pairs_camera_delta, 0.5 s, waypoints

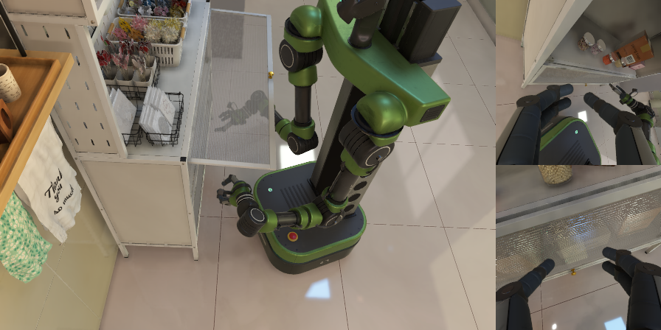R -138 -206 1849, -80 22 56, 25 -73 63, 71, tips 0 -44 145, 12 43 147, -12 43 147. L -89 85 1364, -53 -12 84, 26 -97 3, 16, tips 0 17 145, 12 -16 146, -12 -18 146. Camera 1798, 6 -60 -80

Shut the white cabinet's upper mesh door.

R: position x=+13 y=+29 z=+31 rotation rx=-1.5 ry=+1.7 rz=+0.7 grip=+1 thumb thumb_x=+0 thumb_y=-1 thumb_z=+0 index index_x=+0 index_y=+0 index_z=+0 middle middle_x=+0 middle_y=+1 middle_z=+0 | L: position x=+66 y=-32 z=-113 rotation rx=+4.1 ry=+13.3 rz=-4.6 grip=-14 thumb thumb_x=+0 thumb_y=-8 thumb_z=+0 index index_x=+0 index_y=+8 index_z=+0 middle middle_x=+0 middle_y=+7 middle_z=+0
